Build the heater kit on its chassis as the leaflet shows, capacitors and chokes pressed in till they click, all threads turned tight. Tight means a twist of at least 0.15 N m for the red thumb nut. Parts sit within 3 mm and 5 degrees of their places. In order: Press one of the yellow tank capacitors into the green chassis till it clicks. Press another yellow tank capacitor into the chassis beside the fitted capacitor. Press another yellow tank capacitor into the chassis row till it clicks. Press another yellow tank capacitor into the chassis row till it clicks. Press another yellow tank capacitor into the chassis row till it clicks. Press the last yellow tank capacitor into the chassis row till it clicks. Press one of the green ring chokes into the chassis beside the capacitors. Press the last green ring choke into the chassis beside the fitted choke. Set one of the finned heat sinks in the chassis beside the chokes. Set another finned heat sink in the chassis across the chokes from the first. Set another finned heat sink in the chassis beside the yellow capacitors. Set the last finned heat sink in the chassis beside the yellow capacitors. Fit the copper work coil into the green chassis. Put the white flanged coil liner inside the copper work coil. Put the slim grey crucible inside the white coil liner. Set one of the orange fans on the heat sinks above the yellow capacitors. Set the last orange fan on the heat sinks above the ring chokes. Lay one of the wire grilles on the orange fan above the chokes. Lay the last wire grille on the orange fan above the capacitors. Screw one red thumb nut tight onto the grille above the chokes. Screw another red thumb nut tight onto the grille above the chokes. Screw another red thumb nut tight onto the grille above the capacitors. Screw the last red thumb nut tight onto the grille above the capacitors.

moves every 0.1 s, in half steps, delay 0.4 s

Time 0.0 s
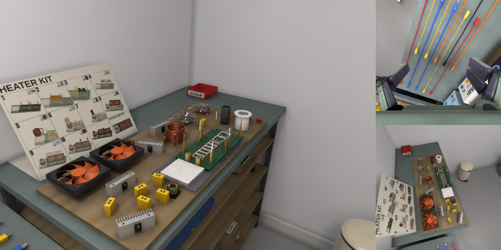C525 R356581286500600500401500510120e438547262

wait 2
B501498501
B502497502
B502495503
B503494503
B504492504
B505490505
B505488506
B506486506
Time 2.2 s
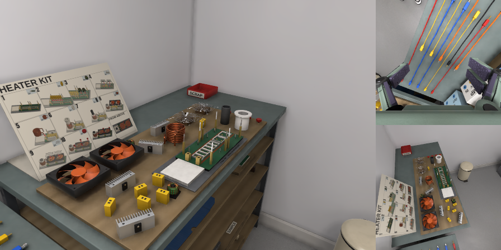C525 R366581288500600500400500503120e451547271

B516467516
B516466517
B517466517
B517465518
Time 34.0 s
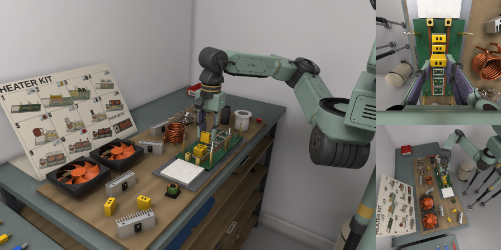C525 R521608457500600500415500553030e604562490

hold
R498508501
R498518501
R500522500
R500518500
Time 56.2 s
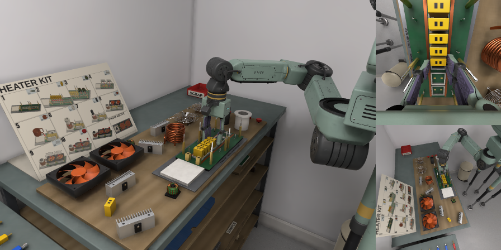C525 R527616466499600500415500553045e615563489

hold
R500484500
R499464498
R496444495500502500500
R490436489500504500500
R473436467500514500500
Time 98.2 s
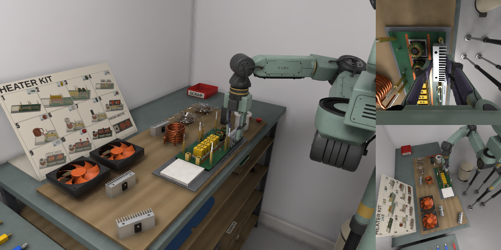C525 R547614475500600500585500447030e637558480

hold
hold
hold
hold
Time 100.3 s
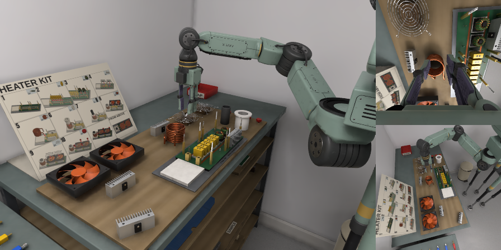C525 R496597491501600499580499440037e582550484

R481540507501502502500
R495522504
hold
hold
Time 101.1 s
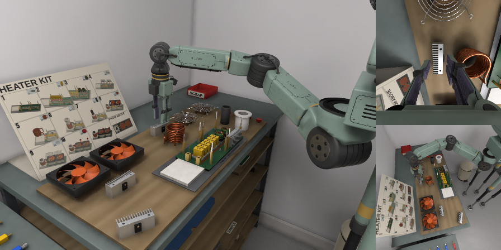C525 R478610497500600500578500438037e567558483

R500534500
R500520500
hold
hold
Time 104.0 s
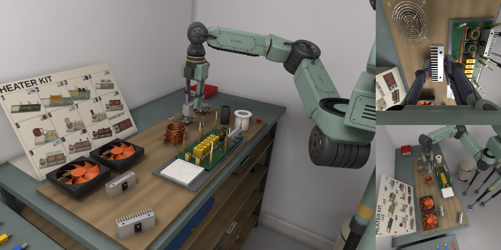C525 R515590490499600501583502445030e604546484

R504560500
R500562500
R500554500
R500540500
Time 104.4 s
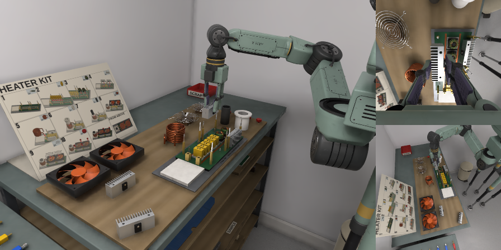C525 R526595488500600500585500447030e616548484

R500522500
R500506500
hold
hold
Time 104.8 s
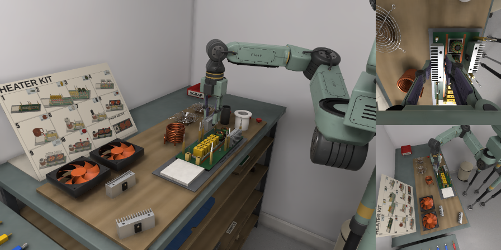C525 R526607488500600500584500446030e617552485

R500506500
R500516500
R500520500
R500520500
R500518500
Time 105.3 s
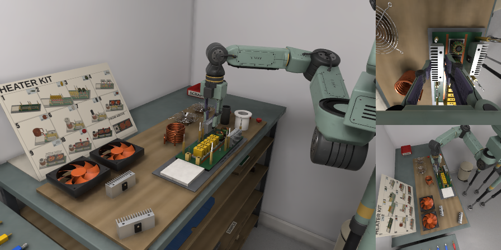C525 R526607488500600500584500446030e617553486

R500516500
R500510500
hold
hold
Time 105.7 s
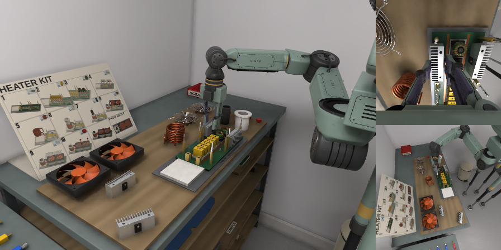C525 R526612488500600500584500446030e617555486

R500500500500500500510
R500500500500500500507
hold
hold
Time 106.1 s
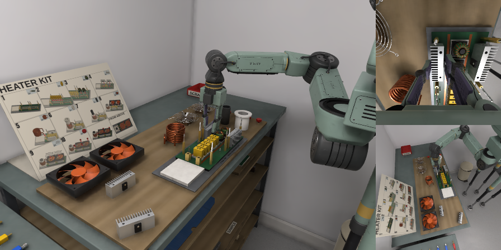C525 R526613488500600500584500446030e617555486

hold
hold
R500482500
R499464498
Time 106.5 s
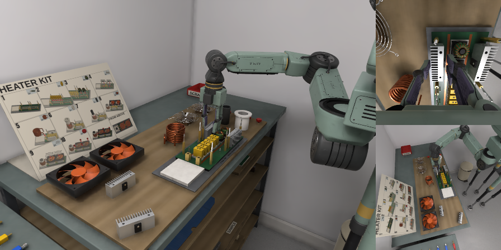C525 R526613488500600500584500446037e617555486

R496442491500494500500e496482495
R491432478500486500500
R478432450500468500500
R469444426500454500500
R461460410500444500500
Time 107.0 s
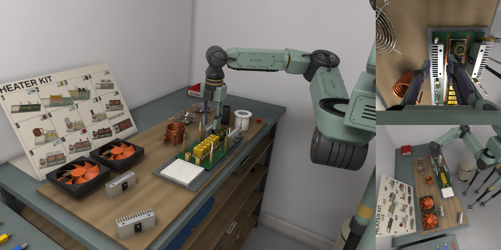C525 R526607487500600500585500448037e616553486

R459472406500440500500
R458480403500436500500
R459486402500438500500
R459490400500436500500e423506502
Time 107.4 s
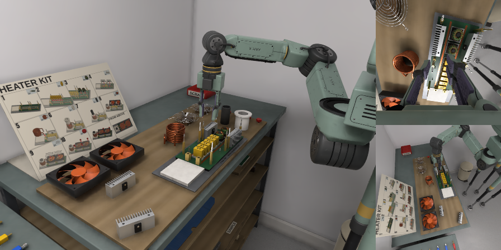C525 R521595474499600500597501474037e609548485

R457494401500438500500
R458496403497438499500
R457498401499436498500
R459502400500436500500
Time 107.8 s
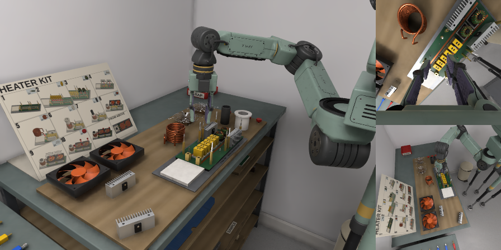C525 R512592454500600501598500519037e595547485

R457504401498438501500
R459506400498436501500
R458508403498438501500e407516467
R457512401500436500500e406518461
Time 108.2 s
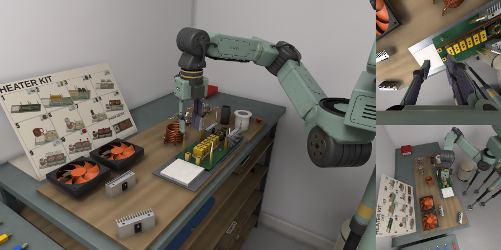C525 R503591434500600501580499560037e577548482

R457514401500436500500e407518454
R459516400501438502500
R459516402498438501500
R458520405498438501500
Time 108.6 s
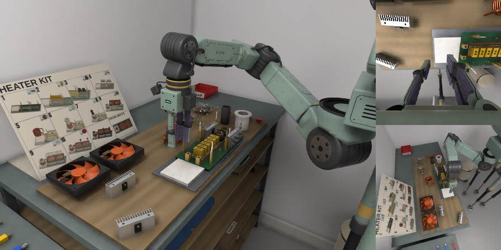C525 R495593413500600500546500589037e558550475

R458526405498438501500
R459532406499440503500
R460536408498442501500
R465542419498450501500
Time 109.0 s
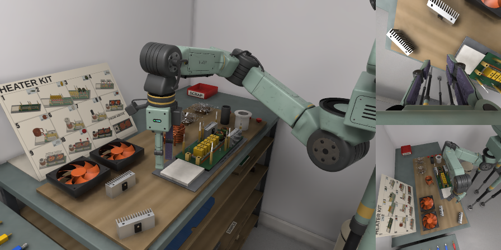C525 R486596393501600500502500600037e540553463

R471546436500458500500
R483542459501474502500
R490534480499488503500
R497518495
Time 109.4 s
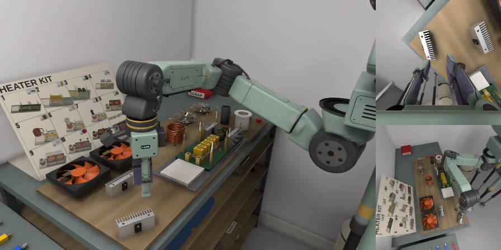C525 R478604374501600500463500593037e526558449

R498506501498498501500
hold
R500500500500500500500
R500502500500502500505
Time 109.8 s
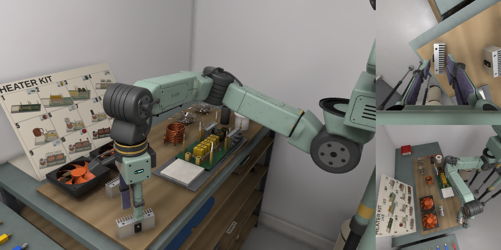C525 R476611369500600500451500587037e523562445

R503514501500500500500
R503526501
R503534501
R500532500
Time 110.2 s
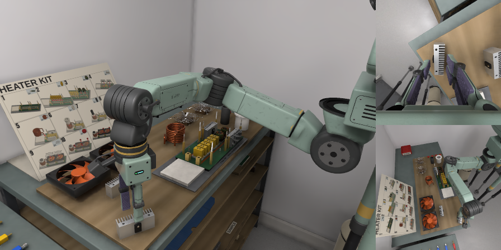C525 R476611369500600500451500587038e523562445

R500520500
hold
hold
R500500500500500500478
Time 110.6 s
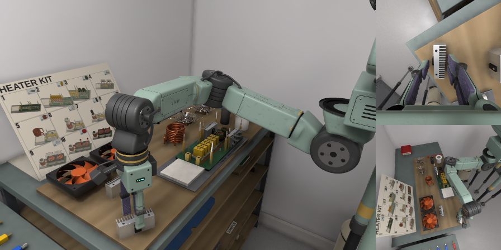C525 R476617369500600500450500587042e522565446

hold
hold
hold
hold
hold
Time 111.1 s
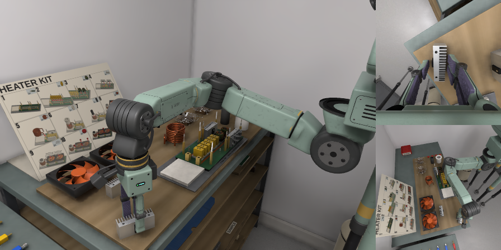C525 R476618369500600500451500587039e522565446

hold
hold
hold
hold
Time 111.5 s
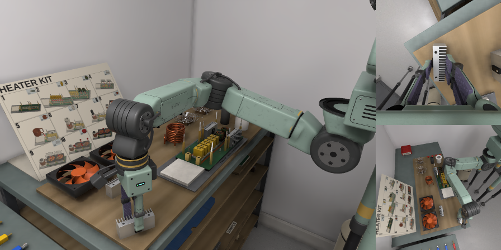C525 R476618369500600500451500587030e522565446

R501482502
R503466505500504500500e504490503
R515448522500520500500
R528440540500540500500
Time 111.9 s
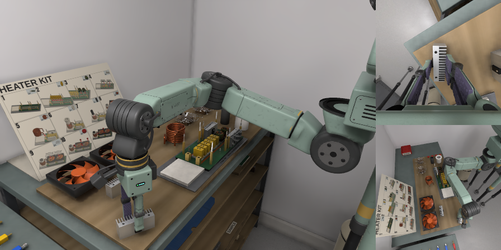C525 R476618369500600500451500587030e522565446

R539440559500556500500
R546442569500566500500
R552450575500572500500
R552456575501572497500
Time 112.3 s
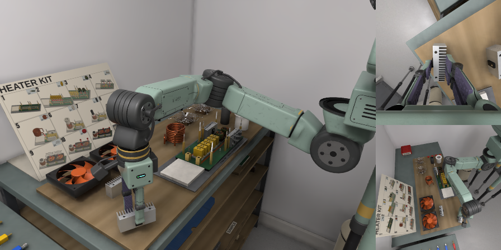C525 R478610372500600500459500591030e525561450

R553460577501576497500
R553462579499576498500
R553468579500576500500e587472551
R553470579502574499500
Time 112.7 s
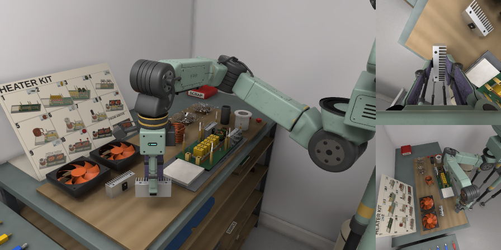C525 R488599386499600500504500600030e539553462

R554472580501576497500e592476540
R553474579499576498500e583500542
R554476580499578498500e586506541
R553480579500578500500e593496531
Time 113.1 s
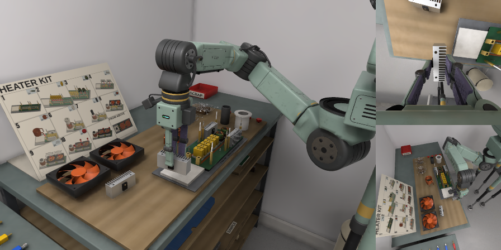C525 R499592402499600500555501584030e557546473

R554484580502578499500
R554488580502576499500
R555496582499578498500
R553502579499576498500
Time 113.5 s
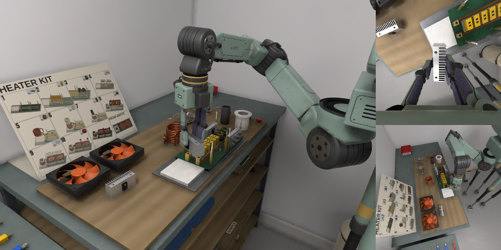C525 R509587418500600500590501543030e575545481

R553516577499574498500
R548530572502568499500e590506499
R534550552502550499500
R521562530500530500500
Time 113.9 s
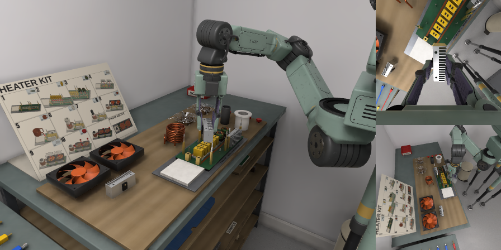C525 R521585434499600500599501490030e598542483

R508568512500512500500
R503564505500504500500
R500554500
R500540500
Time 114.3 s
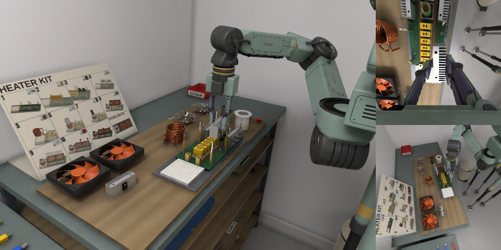C525 R529593447500600500586500450030e612545483

R500520500
hold
R500500500
hold
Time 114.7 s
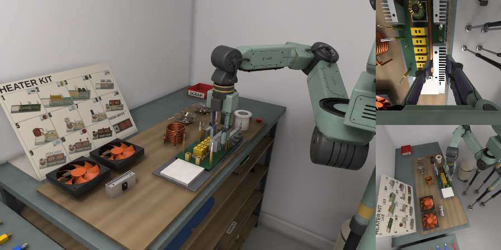C525 R530606448500600500585500447030e613548485

R499500498
R499506498
R499516498
R500520500
R502518499
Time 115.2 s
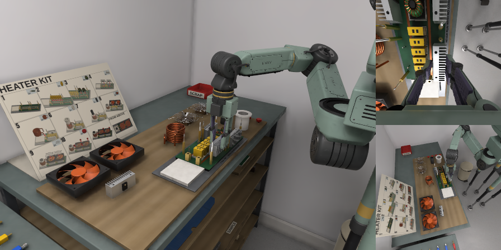C525 R530608448500600500585500447030e613549485

R502518499e498514505
R500516500
R500512500
R500504500
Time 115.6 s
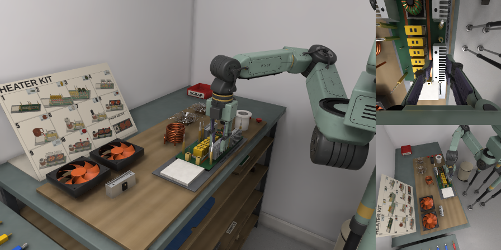C525 R530611448500600500585500447030e612550485

hold
hold
R500500500500500500510
R500500500500500500507
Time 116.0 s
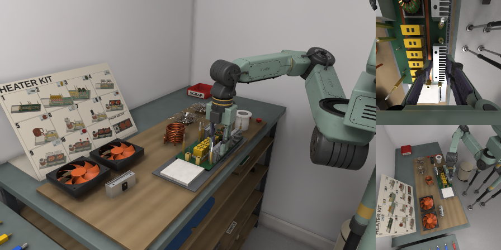C525 R530614448500600500585500447030e612552486

hold
hold
hold
hold
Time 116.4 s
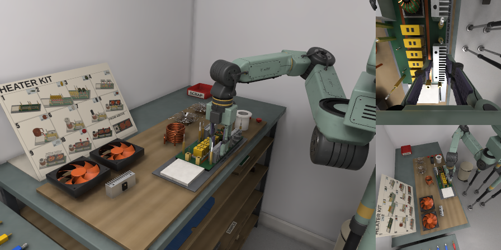C525 R530614448500600500585500447037e612552486

R500482500
R499462498500498500500
R494440496500492500500
R484430490500480500500
R464434480500456500500
R447446468500434500500
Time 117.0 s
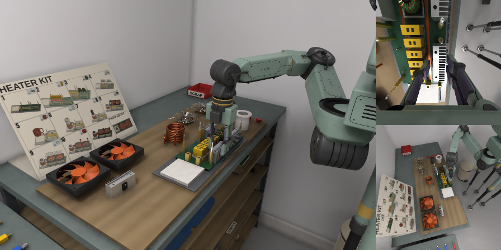C525 R530611448500600500585500447037e612550485

R434462461500420500500e401514510
R431476458500416500500
R431486458500414500500
R431492458500414500500
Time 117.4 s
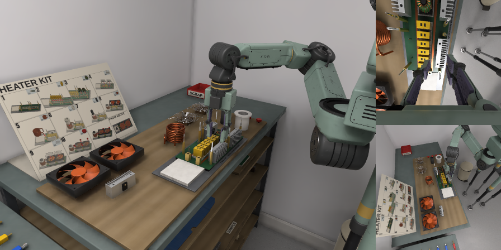C525 R525598445500600500594500466037e603547485

R432498460501414502500
R430502456501414502500
R433504457501414502500
R434506459500416500500e413530475
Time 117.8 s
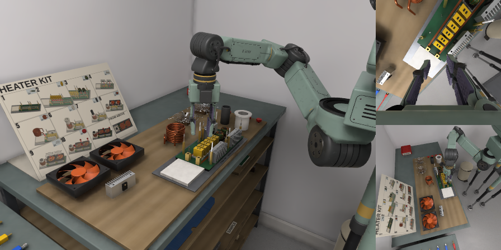C525 R511593436500600500597500525037e582551485

R434510459500414500500e425510469
R431512458498414501500e434498465
R432512460499416503500
R431514458499414503500
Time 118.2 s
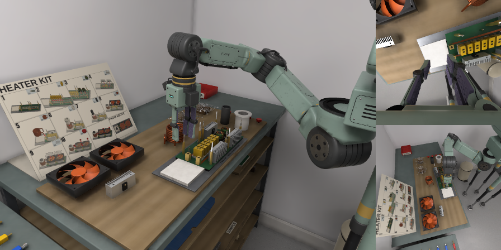C525 R497593428500600500565500576037e563556481

R431520458501412502500e434516459
R431522458501414502500e445500455
R432526460501414502500e447502454
R434528461499416503500
